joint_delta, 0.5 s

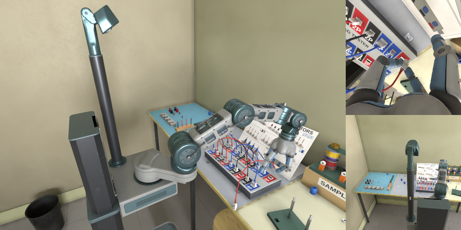R joints 46 -35 55 55 12 82 70, 623 -226 101, -22 1 -98, -4 -100 0, 12, tips 0 -15 157, 97 0 156, 0 16 157, -98 0 156. Torso joints 592. Base. Camera -123 -681 731, 38 83 -40, 90 -44 -5

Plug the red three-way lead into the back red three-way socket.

R456536530501619519387488t500505498i500500501m500491496r500500500 B500500500
